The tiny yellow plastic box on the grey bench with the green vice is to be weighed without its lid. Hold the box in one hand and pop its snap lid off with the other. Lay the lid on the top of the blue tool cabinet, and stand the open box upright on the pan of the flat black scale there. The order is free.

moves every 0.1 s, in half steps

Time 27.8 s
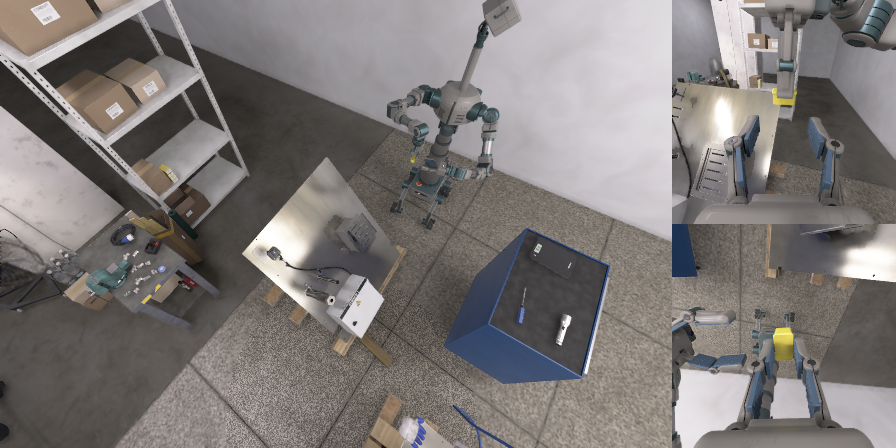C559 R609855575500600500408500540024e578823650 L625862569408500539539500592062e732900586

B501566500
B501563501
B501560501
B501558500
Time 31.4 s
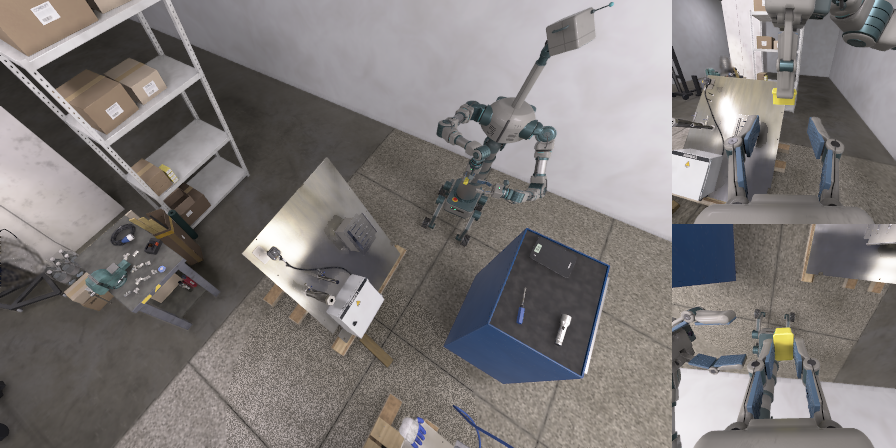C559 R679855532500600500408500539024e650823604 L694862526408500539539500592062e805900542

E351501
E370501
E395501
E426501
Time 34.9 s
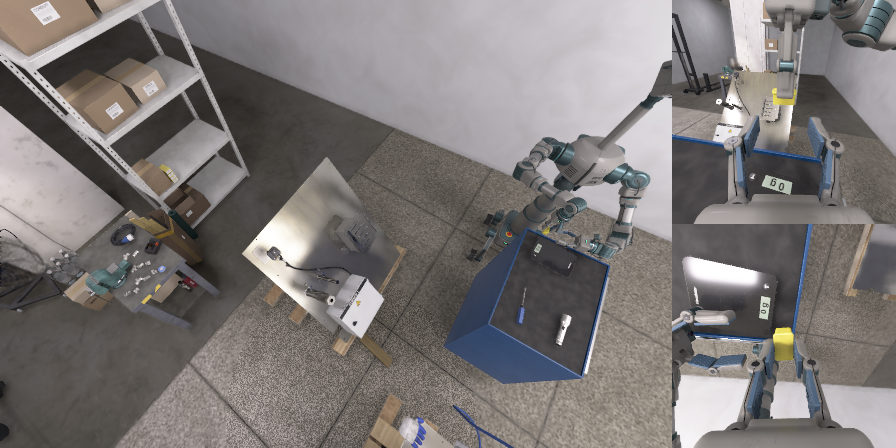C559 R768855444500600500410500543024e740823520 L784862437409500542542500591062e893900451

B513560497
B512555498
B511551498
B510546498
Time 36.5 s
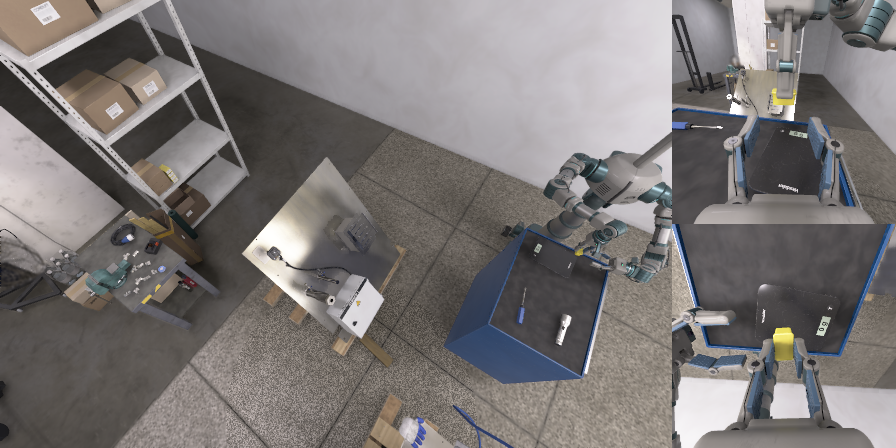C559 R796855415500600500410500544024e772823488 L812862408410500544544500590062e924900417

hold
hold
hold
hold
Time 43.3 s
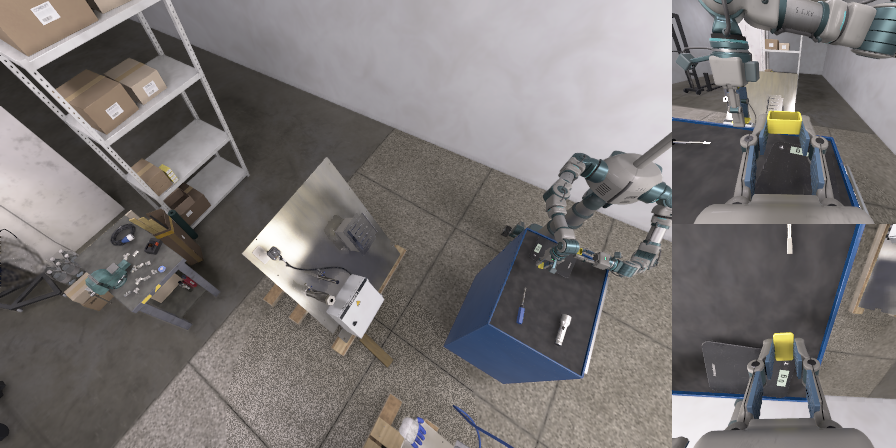C559 R758879404501600500410500544024e775830484 L795861415410500544544500590037e910899419

R498592502
R498578502500500502500
R496564503
R500548502
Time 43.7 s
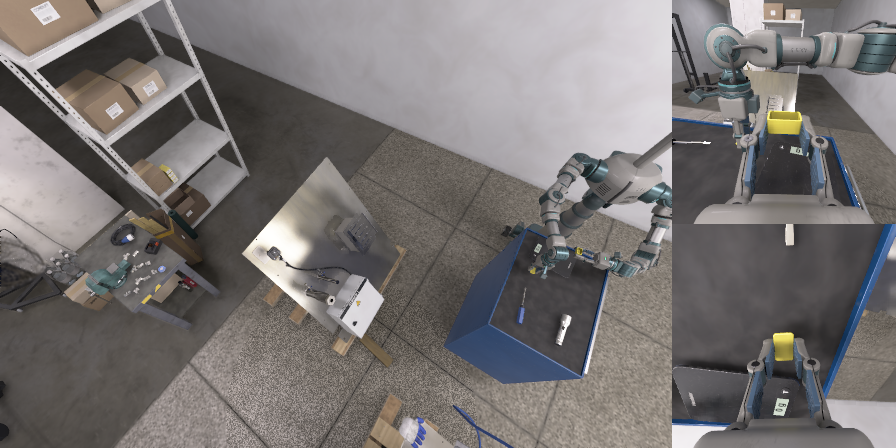C559 R757898404500600500410500544024e774840483 L795861415410500544544500590037e910899419

R501532504
R501514504
hold
hold
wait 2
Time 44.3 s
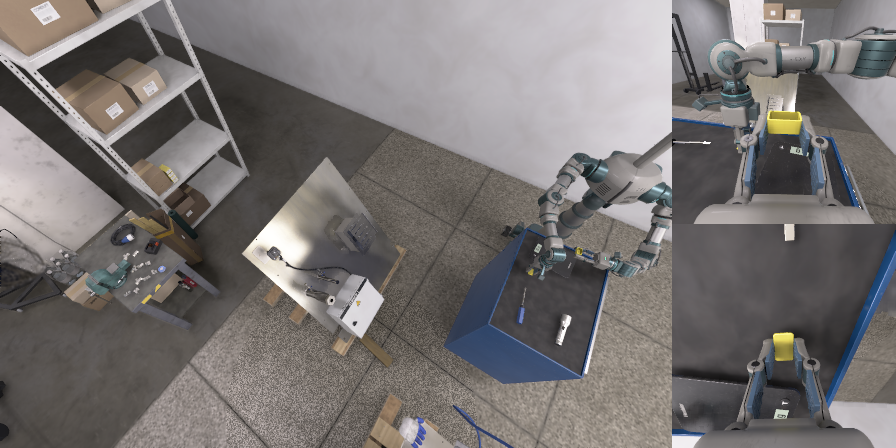C559 R756902404500600500410500544024e774842483 L795861415410500544544500590037e910899419

hold
R505494505
hold
hold
hold
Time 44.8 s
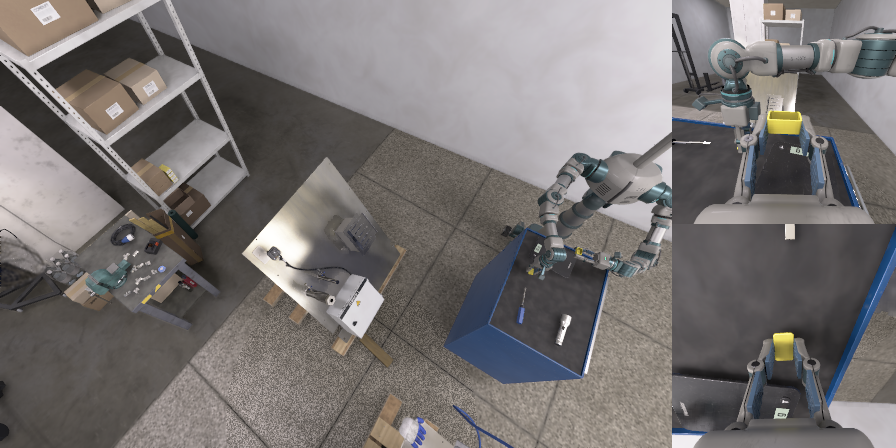C559 R757901404500600500410500544024e774842484 L795861415410500544544500590037e910899419

R503500504
R503504504
R503506504
R503506504
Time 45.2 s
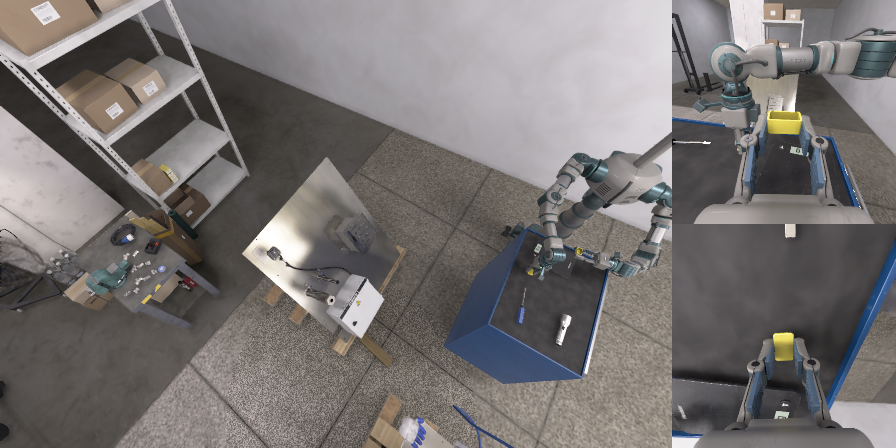C559 R757903404500600500410500544024e774843483 L795861415410500544544500590037e910899419

R503506504
R503506504
R503506504
R503508504
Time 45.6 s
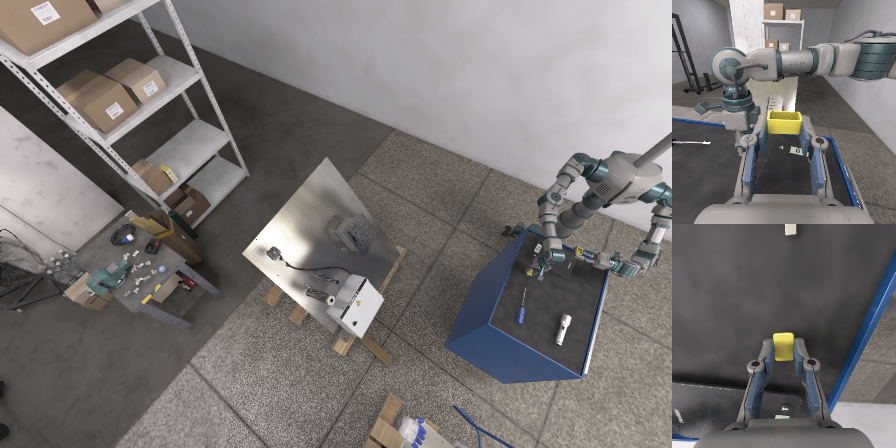C559 R757904404500600500410500544024e774843483 L795861415410500544544500590037e910899419

R503496504
hold
hold
hold
hold
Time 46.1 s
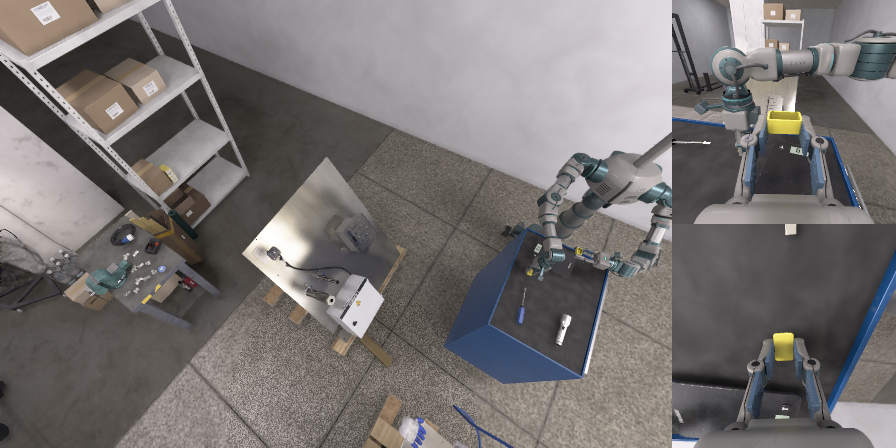C559 R757904404500600500410500544024e774843483 L795861415410500544544500590037e910899419

hold
R504496501500500500520
hold
hold
hold
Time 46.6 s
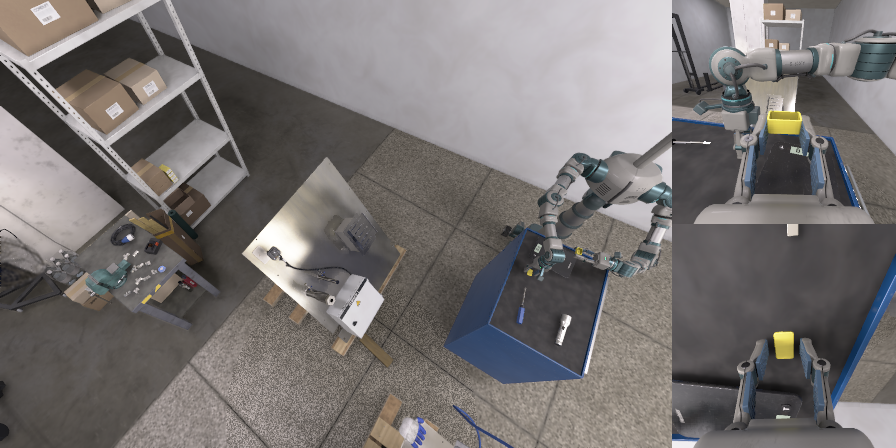C559 R757904404500600500410500544044e774843483 L795861415410500544544500590037e910899419

hold
hold
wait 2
R503486505
R503468505
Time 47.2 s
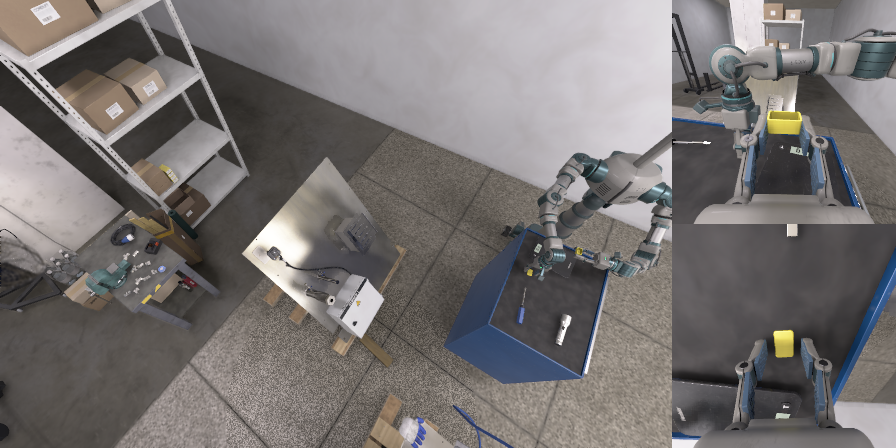C559 R757903404500600500410500544044e774843483 L795861415410500544544500590037e910899419

R503442504
R505416503
R507400505
R509394506
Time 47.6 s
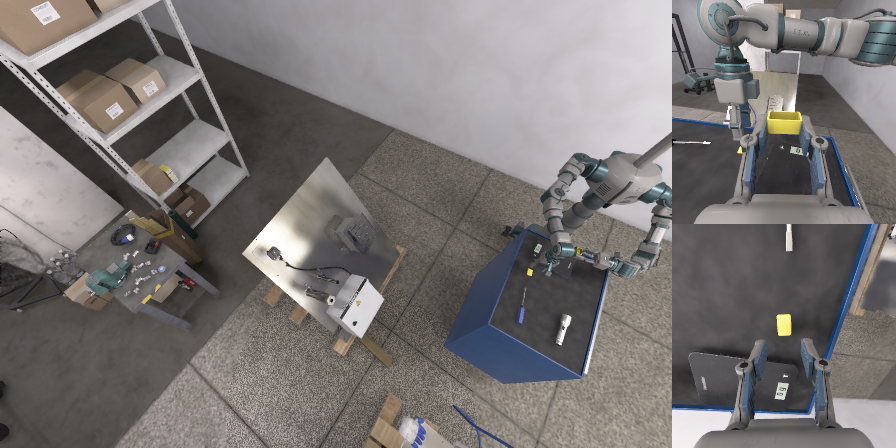C559 R757885404500600500410500544044e774835484 L795861415410500544544500590037e910899419

R511394506
R511394504
R509394504500500500500
R511394506
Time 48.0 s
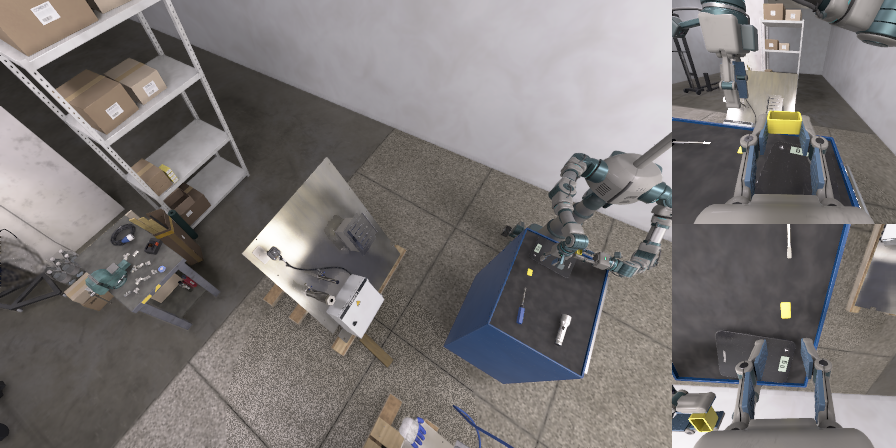C559 R758865404500600500410500544044e778824482 L795861415410500544544500590037e910899419

R522398510
R542408514500500500500
R563428519
R583454526
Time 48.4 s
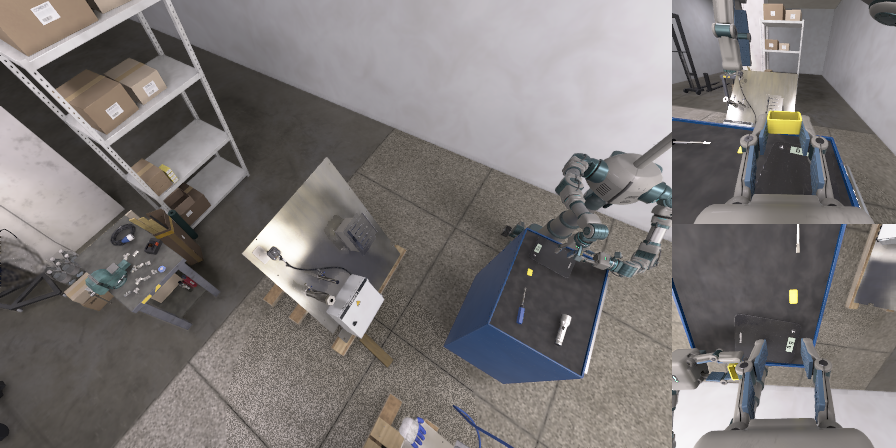C559 R769845407499600500410500544044e781814483 L795861415410500544544500590037e910899419

R598478527500500498500
R604494527
R601508526
R593524523
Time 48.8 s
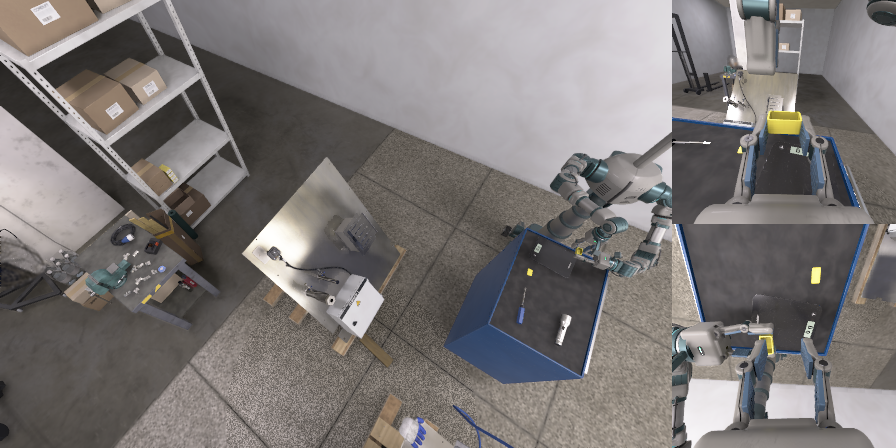C559 R789844413499600499410500544044e775812489 L795861415410500544544500590037e910899419

R574540519
R541552512502500498500
R517552505e493522497
R505542503
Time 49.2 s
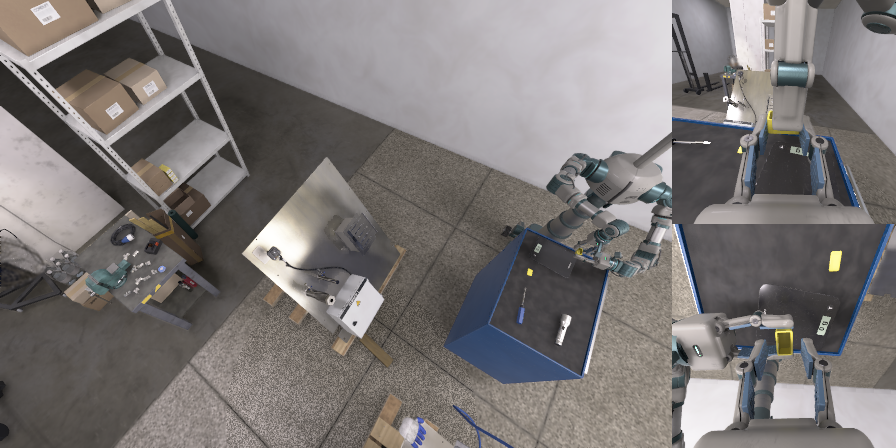C559 R797855415500600500410500544044e773816490 L795861415410500544544500590037e910899419

R503524504
hold
R500500502
R500498502
hold
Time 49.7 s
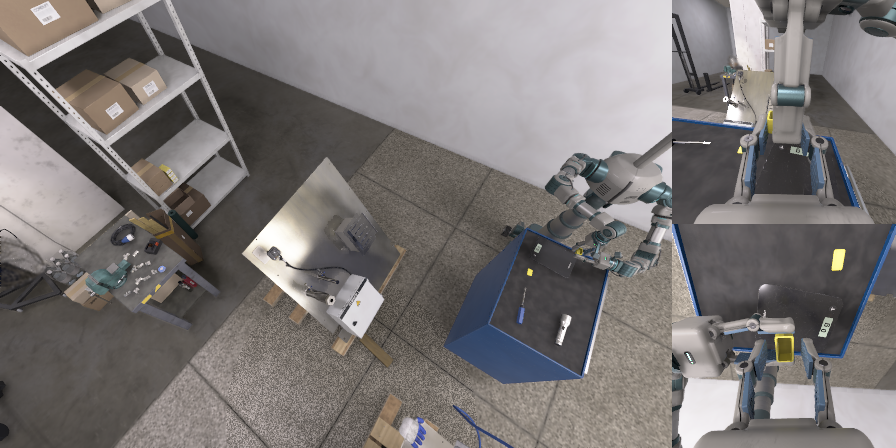C559 R797857415500600500410500544044e772818490 L795861415410500544544500590037e910899419

hold
hold
R498498502
hold
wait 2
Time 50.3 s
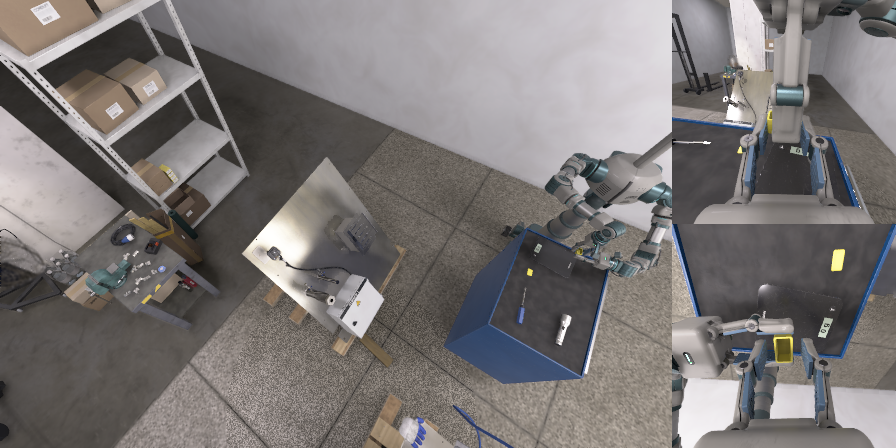C559 R797857415500600500410500544044e772818490 L795861415410500544544500590037e910899419

R502496502500500500471
hold
hold
hold
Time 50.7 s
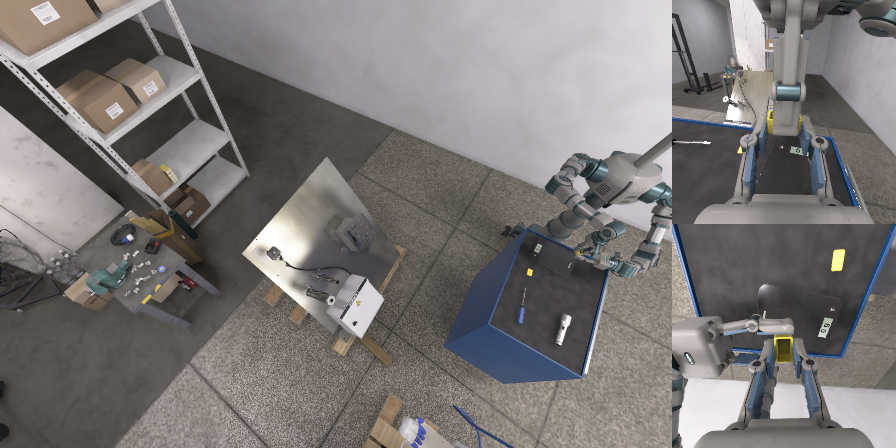C559 R797857414500600500410500544022e772818490 L795861415410500544544500590037e910899419

hold
hold
R501498504500500500492
hold
hold
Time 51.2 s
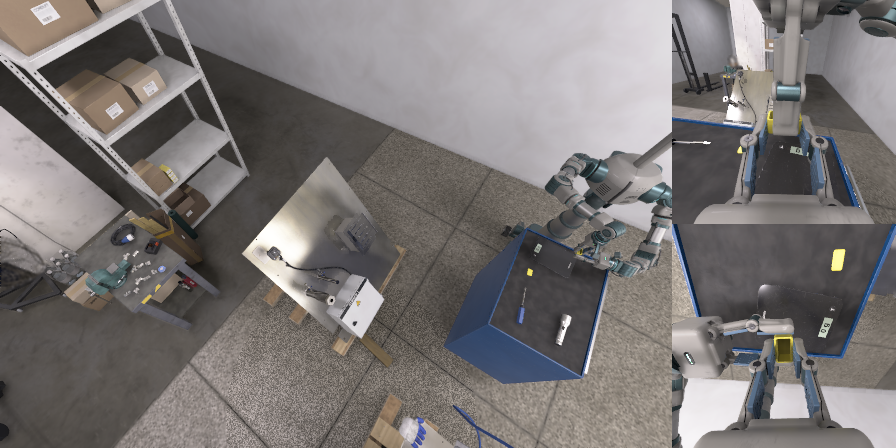C559 R797857415500600500410500544021e772818490 L795861415410500544544500590037e910899419

L502496502500500500528
hold
hold
R502496502
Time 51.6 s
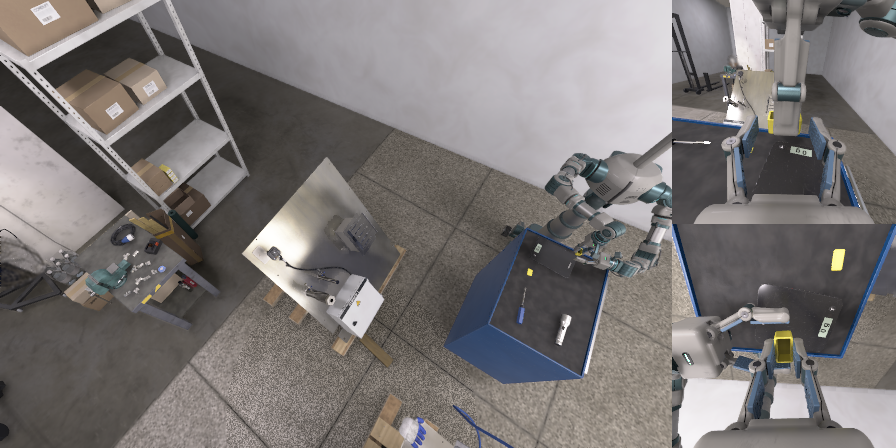C559 R797857415500600500410500544021e772818490 L796861415410500544544500590065e910899418

hold
hold
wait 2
L508498498
L523496491
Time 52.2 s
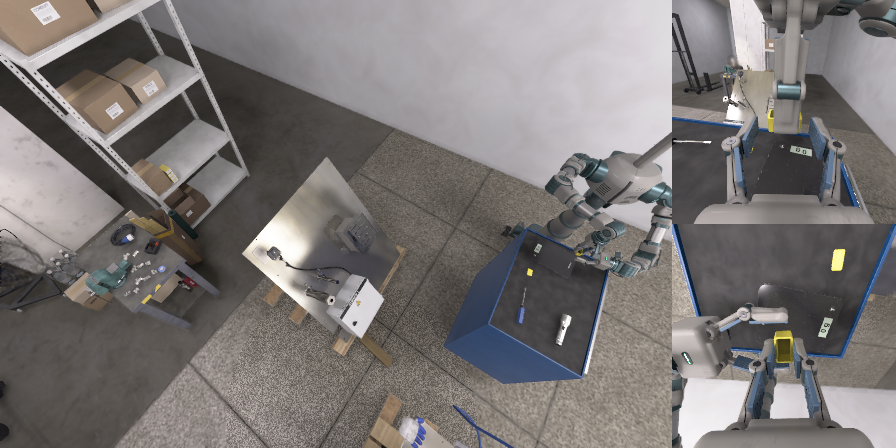C559 R797857415500600500410500544021e772818490 L796861415410500544544500590065e911899418

L543496483
L566496472
R503504505 L573496466
R502518512 L565496470
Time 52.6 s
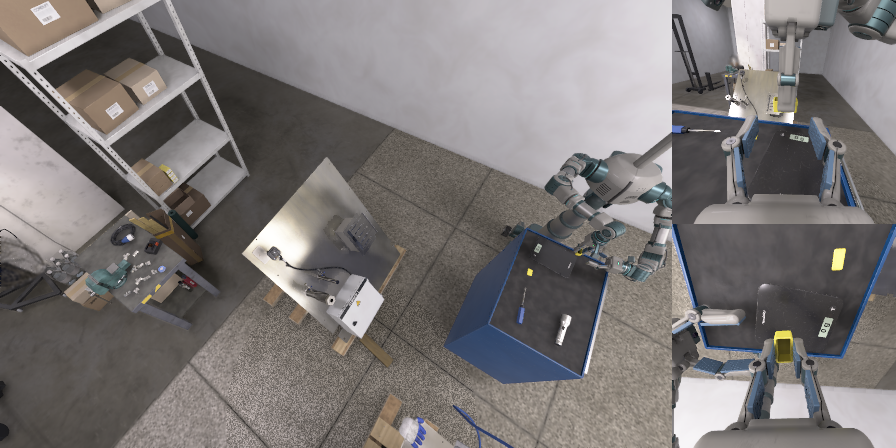C559 R797858415500600500410500544021e772818490 L810861408410500544544500590065e920900417

R500538518 L550498477
R497558525 L536498484
R498572529 L523496493
R498580527500500500500
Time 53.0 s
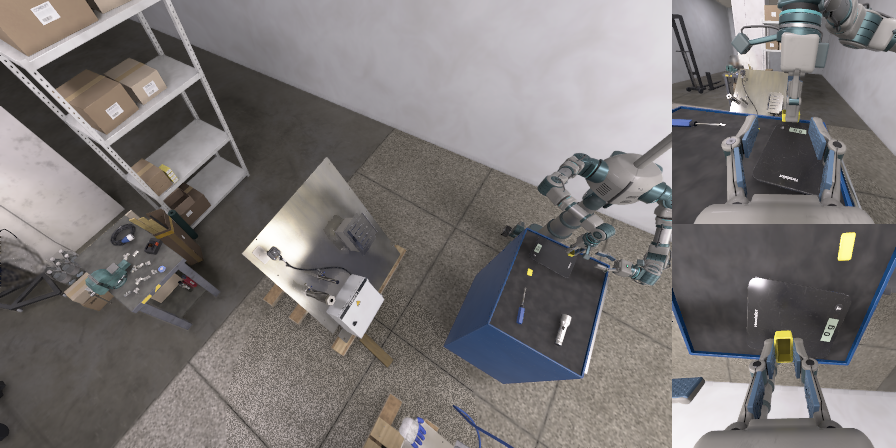C559 R797872420500600500410500544021e767824494 L817861405410500544544500590065e926900417

R499584523
R499584516
R501576512
R500562508
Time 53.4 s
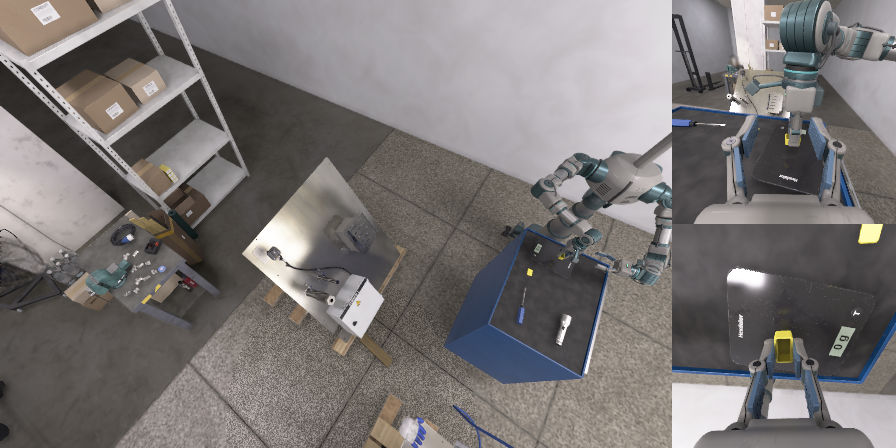C559 R797890422500600500410500544021e763833496 L817861405410500544544500590065e926900417

R499546506500500502500
R501534506
R501520504
hold
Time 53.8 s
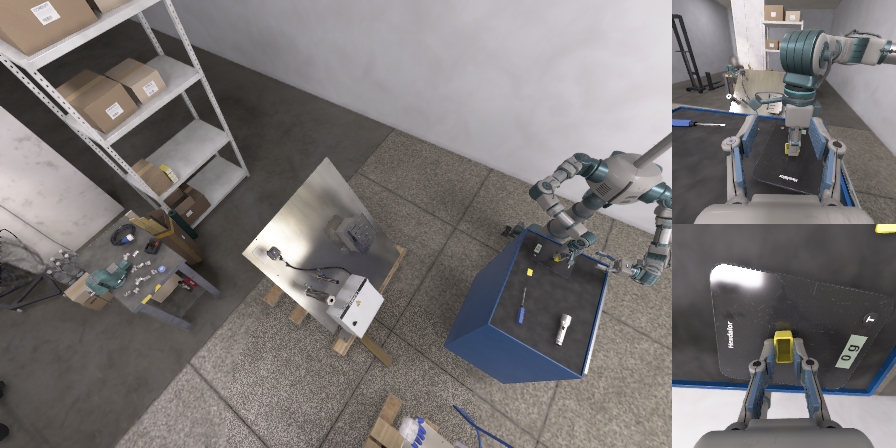C559 R796897423499600500410499544021e763837496 L817861405410500544544500590065e926900417

hold
R500496502
hold
hold
hold
L500498502
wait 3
R500500502
R500504502
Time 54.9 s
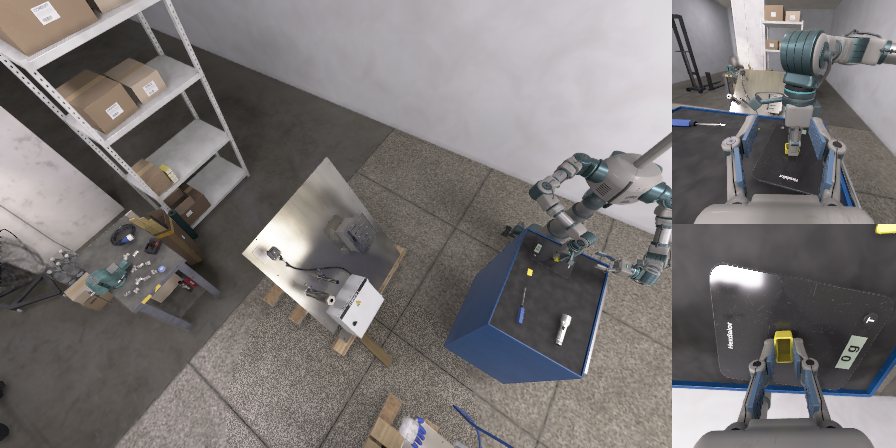C559 R796897423499600500410500544021e763838496 L817862405410500544544500590065e926900417

R500506502
R501506504
R501508504
R500496502
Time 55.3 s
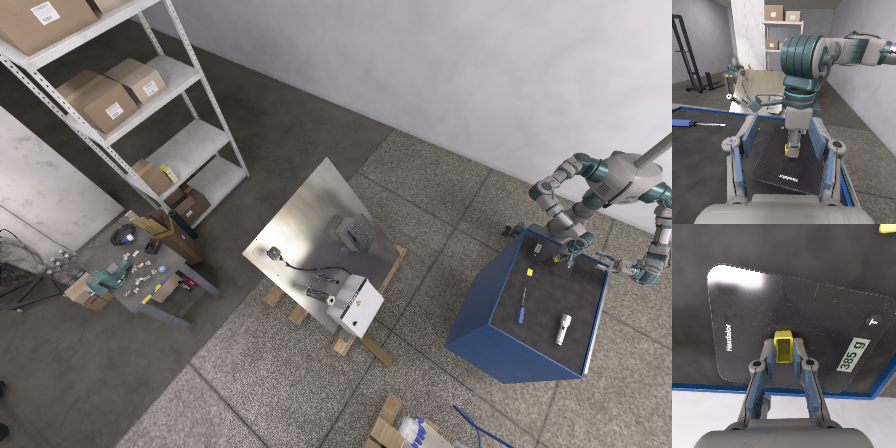C559 R796898422499600499410500544021e763838496 L817861405410500544544500590065e926900417

hold
R500498502
hold
hold
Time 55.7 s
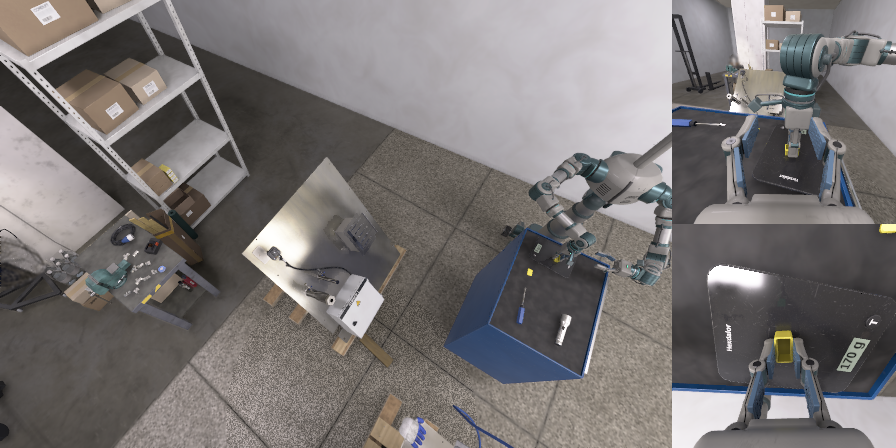C559 R796898422499600500410500544021e763838496 L817862405410500544544500590065e926900417

hold
R501498504500500500529
hold
hold
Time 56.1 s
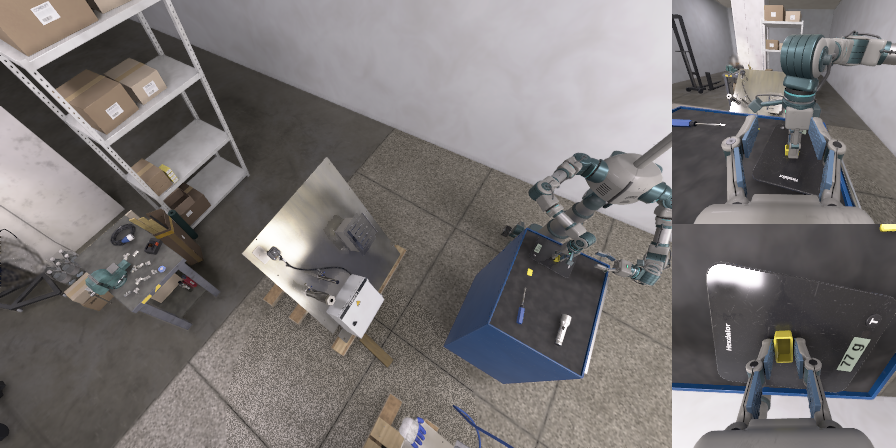C559 R796898423499600500410500544027e763838496 L817862405410500544544500590065e926900417

R500496502
hold
hold
hold
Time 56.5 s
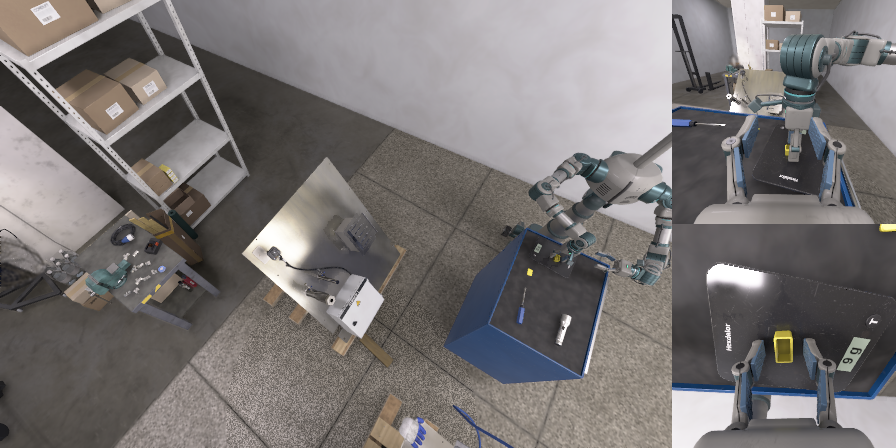C559 R796898423499600500410500544050e763838496 L817862405410500544544500590065e926900417

hold
R500494502
R500480502
R501460504
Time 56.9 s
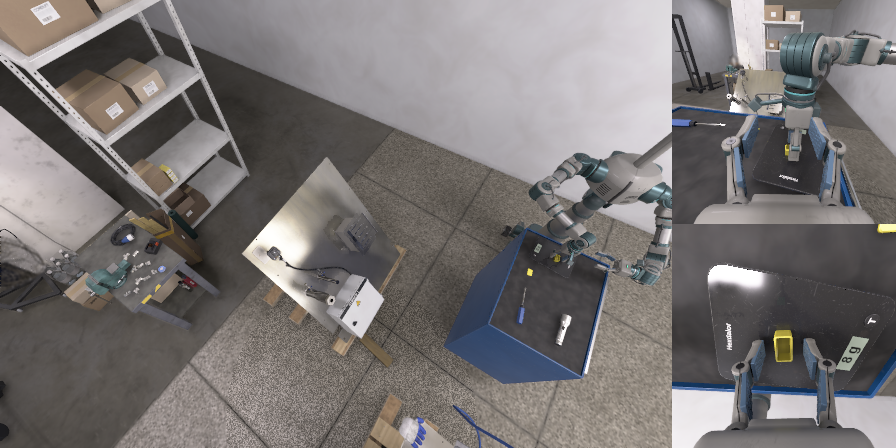C559 R796897423499600500410500544050e763838496 L816862405410500544544500590065e926900417

R499434513
R495414524
R489408537500500498500
R486416550
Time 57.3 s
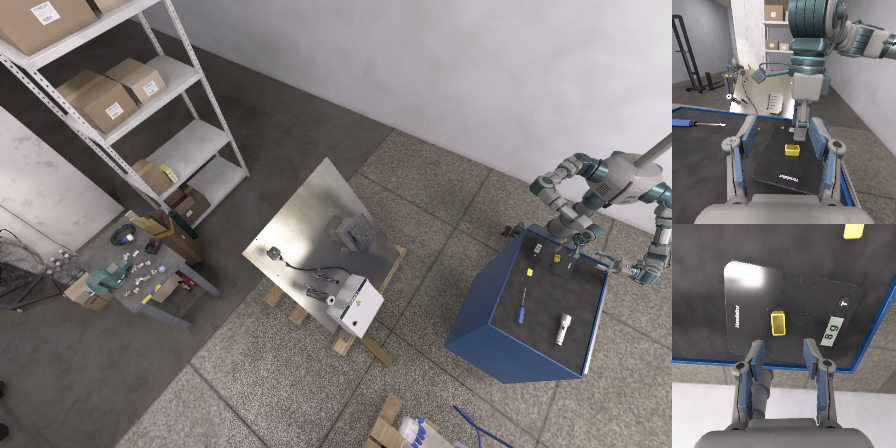C559 R795880427500600499410500544050e761830501 L817861405410500545545500590065e926900417

R486436548
R489456537
R494474520
hold
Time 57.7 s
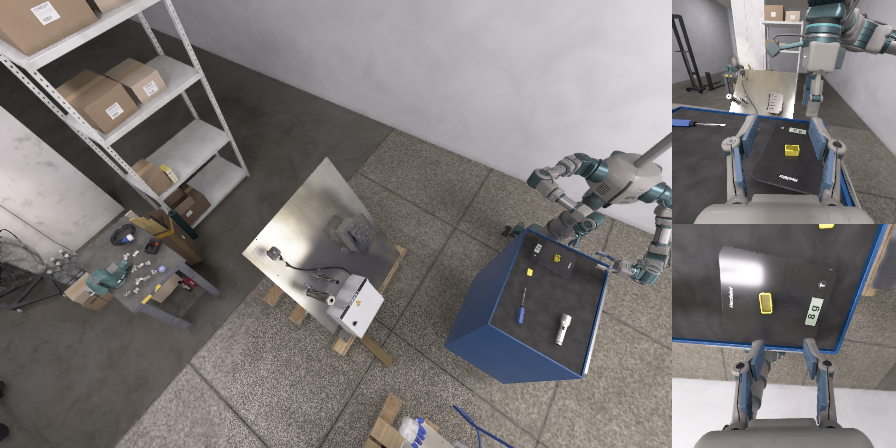C559 R792870435500600499410500544050e758826507 L816861405410500544544500590065e926900417

hold
hold
hold
hold
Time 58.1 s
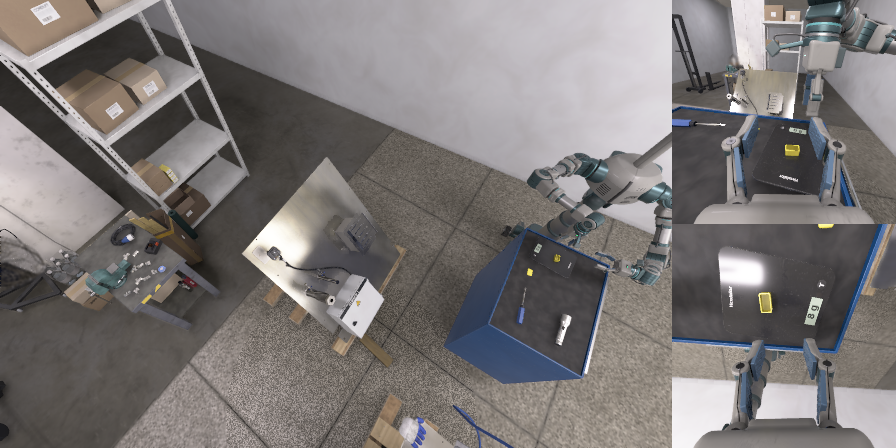C559 R792870434500600500410500544050e758826507 L816862405410500544544500590065e926900417

hold
hold
hold
hold
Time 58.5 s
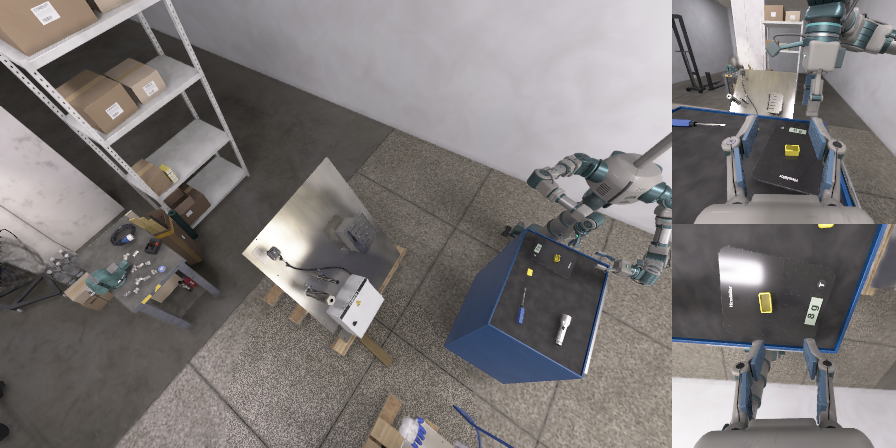C559 R792870434500600500410500544050e758826507 L816862405410500544544500590065e926900417

hold
hold
hold
hold
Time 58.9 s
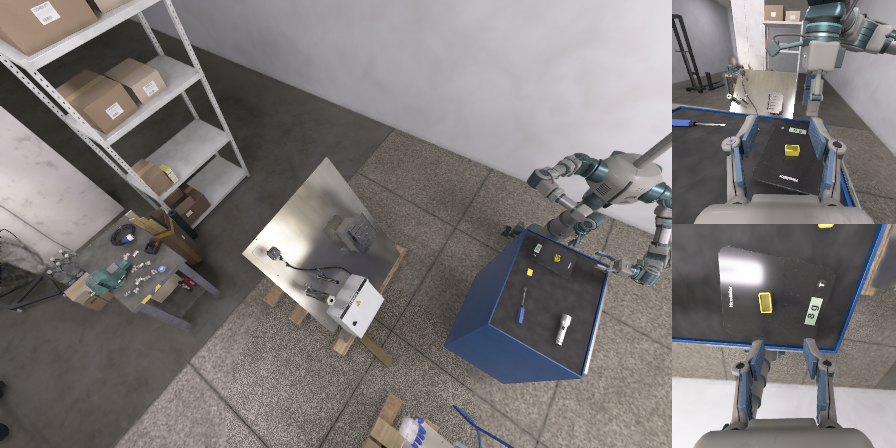C559 R792870434500600500410500544050e758826507 L816862405410500544544500590065e926900417

done
